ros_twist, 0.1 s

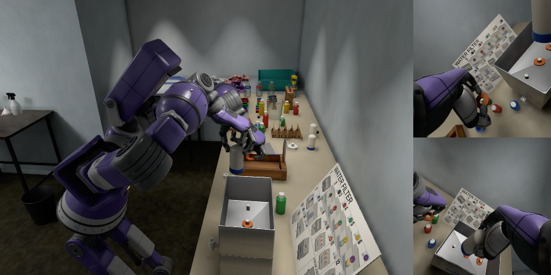R 456 -78 412, 0 1 -100, 100 -2 0, 35, tips 15 22 124, 23 72 125, 6 72 125, -10 43 56. L 497 92 285, -10 9 -99, -95 27 12, 17, tips 17 -24 107, 17 -68 108, 6 -44 64, -10 -43 57. Base. Camera 507 -847 818, -16 89 -43, 99 16 -4

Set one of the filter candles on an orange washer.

right_twist: {linear: {x: 0.089, y: -0.257, z: 0.110}, angular: {x: 0.00, y: 0.01, z: 0.59}}
right_gripper: {position: 0.020}
right_thumb: {thumb_x: 0.000, thumb_y: 0.000, thumb_z: 0.000}
right_index: {index_x: 0.000, index_y: 0.000, index_z: 0.000}
right_middle: {middle_x: 0.000, middle_y: 0.000, middle_z: 0.000}
right_ring: {ring_x: 0.000, ring_y: 0.000, ring_z: 0.000}
left_twist: {linear: {x: 0.000, y: -0.285, z: 0.035}, angular: {x: 0.21, y: 0.01, z: -0.25}}
left_gripper: {position: 0.002}
left_thumb: {thumb_x: 0.000, thumb_y: 0.000, thumb_z: 0.000}
left_index: {index_x: 0.000, index_y: 0.000, index_z: 0.000}
left_middle: {middle_x: 0.000, middle_y: 0.000, middle_z: 0.000}
left_ring: {ring_x: 0.000, ring_y: 0.000, ring_z: 0.000}
cmd_vel: {linear: {x: 0.000, y: 0.000}, angular: {z: 0.00}}
